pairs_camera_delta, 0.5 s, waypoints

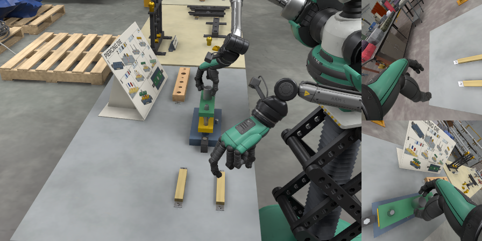R 95 -110 1397, -1 86 51, -65 -39 65, 44, tips 15 17 124, 24 76 125, 7 76 125, -10 40 66, -21 39 60. L 125 110 930, 0 86 51, 94 -17 29, 67, tips 15 -6 124, 24 -88 126, 7 -87 126, -10 -41 66, -21 -39 60. Base. Camera 782, 0 -86 -51

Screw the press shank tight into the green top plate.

R: position x=+1 y=+2 z=+0 rotation rx=+0.5 ry=-50.4 rz=-30.0 grip=+1 thumb thumb_x=+0 thumb_y=+0 thumb_z=+0 middle middle_x=+0 middle_y=+0 middle_z=+0 little little_x=+0 little_y=+0 little_z=+0 | L: position x=+0 y=-1 z=+0 rotation rx=-0.1 ry=+0.0 rz=+0.0 thumb thumb_x=+0 thumb_y=+1 thumb_z=+0 index index_x=+0 index_y=+0 index_z=+0 middle middle_x=+0 middle_y=-1 middle_z=+0 ring ring_x=+0 ring_y=+0 ring_z=+0 little little_x=+0 little_y=+0 little_z=-1 | base forward=+0 left=+0 turn_left=+0.0
